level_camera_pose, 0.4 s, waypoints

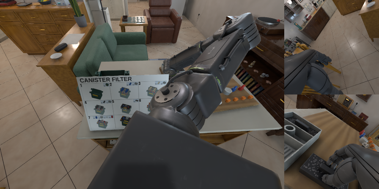R 239 529 547, -3 98 20, 98 0 18, 20, tips 13 23 105, 20 56 105, 5 55 105, -8 34 55, -18 33 50. L -523 161 -83, 0 100 0, 89 0 -45, 81, tips 13 10 103, 18 -89 104, 3 -90 105, -11 -90 102, -24 -88 86. Base. Head -63 52. Camera 1405, 0 78 62, 100 0 0
R560632387497598520598500518020t500500500i500500500m500500500r500500500l500500500 L369540229500600500589500455081t500500500i500500500m500500500r500500500l500500500 B500500500 E500500

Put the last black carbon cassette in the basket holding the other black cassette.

R560632387497598520598500518008t500507500i500495500m500495500l500500499 E501500
